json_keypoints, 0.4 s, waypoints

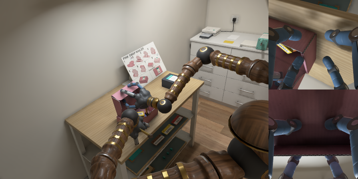R 835 5 984, 100 4 -7, 3 71 71, 78, tips 0 -46 179, 46 0 179, -5 51 181, -52 5 180. L 668 139 865, 37 -41 -83, -66 51 -55, 73, tips 0 46 179, 46 0 179, 0 -46 179, -46 0 179. Base. Camera 57 703 1683, 60 -59 -54, -74 -67 -10
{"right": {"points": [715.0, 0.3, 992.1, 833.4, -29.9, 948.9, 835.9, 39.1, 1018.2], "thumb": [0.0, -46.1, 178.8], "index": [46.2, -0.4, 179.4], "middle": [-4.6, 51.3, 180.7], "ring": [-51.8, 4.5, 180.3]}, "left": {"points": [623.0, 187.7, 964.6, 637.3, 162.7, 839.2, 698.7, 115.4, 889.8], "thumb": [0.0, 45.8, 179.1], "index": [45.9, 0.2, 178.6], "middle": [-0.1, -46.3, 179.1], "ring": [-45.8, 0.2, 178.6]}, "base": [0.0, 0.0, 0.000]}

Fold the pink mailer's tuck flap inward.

{"right": {"points": [714.4, -0.2, 983.6, 832.4, -24.3, 945.8, 835.3, 31.4, 1001.2], "thumb": [0.0, -47.0, 178.7], "index": [46.7, 0.2, 179.2], "middle": [5.4, 39.8, 176.9], "ring": [-39.1, -5.2, 176.6]}, "left": {"points": [625.2, 186.8, 958.3, 640.8, 160.1, 836.1, 693.5, 119.8, 876.2], "thumb": [0.0, 45.4, 178.9], "index": [46.3, 0.2, 178.7], "middle": [0.7, -32.6, 176.2], "ring": [-45.6, 0.2, 178.6]}}
